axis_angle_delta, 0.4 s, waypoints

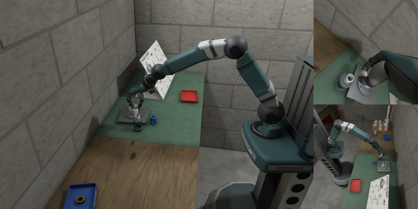R 683 -161 895, 4 -1 -100, 96 -27 4, 18, tips 15 31 124, 21 64 125, 4 63 124. Base. Camera 566 937 1572, 1 -85 -52, -100 -1 0

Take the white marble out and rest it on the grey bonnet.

position: -0.6 2.9 -0.2; rotation: 0.00 0.00 1.00 2.0; gripper: 0.2; thumb: 0.3 1.9 -0.6; index: 0.0 -1.3 -0.4; middle: 0.0 -0.5 -0.2
base: 0.0 0.0 0.0
